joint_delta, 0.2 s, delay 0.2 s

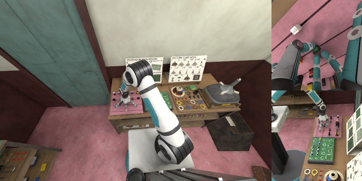R joints -29 50 104 0 26 29, 506 246 38, 0 0 -100, 100 -1 0, 25, tips 0 -21 147, 111 -36 131, 12 16 147, -12 16 147, -110 -35 132. Torso joints 671. Base. Camera 17 183 909, 61 -5 -79, -8 -100 0

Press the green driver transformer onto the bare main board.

R501507497500495499476t500510499i501499498m494493499r506492499l496499496
